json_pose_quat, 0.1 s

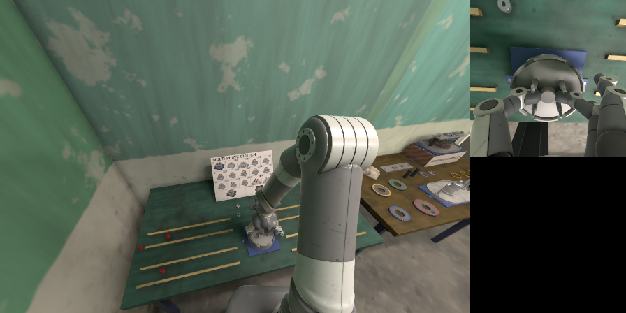R 424 35 61, 1 -1 -100, 23 -97 2, 21, tips 0 -23 157, 30 95 176, 0 21 159, -30 95 176. Base. Camera 26 159 865, 78 2 -63, 3 -100 0
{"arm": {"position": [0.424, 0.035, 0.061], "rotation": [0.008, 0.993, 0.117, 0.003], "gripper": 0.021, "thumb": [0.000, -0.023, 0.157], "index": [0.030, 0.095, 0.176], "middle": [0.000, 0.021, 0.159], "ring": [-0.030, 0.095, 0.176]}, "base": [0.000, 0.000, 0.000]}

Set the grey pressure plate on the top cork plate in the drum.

{"arm": {"gripper": 0.028, "thumb": [0.000, -0.027, 0.157], "index": [0.030, 0.095, 0.177], "middle": [0.000, 0.025, 0.159]}}
